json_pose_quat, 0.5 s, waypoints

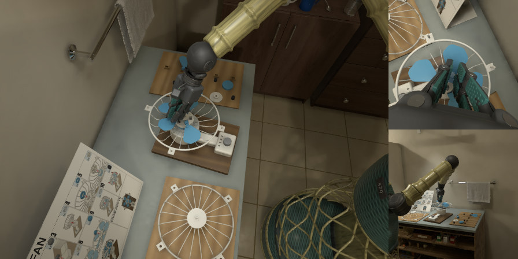R 831 -168 197, 29 29 -91, 72 -69 0, 13. Base. Camera 721 311 939, 5 -50 -86, -99 -16 4
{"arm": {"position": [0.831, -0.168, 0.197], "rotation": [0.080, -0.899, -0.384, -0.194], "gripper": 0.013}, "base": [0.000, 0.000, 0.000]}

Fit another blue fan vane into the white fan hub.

{"arm": {"position": [0.831, -0.166, 0.185], "rotation": [0.082, -0.900, -0.383, -0.190], "gripper": 0.000}}
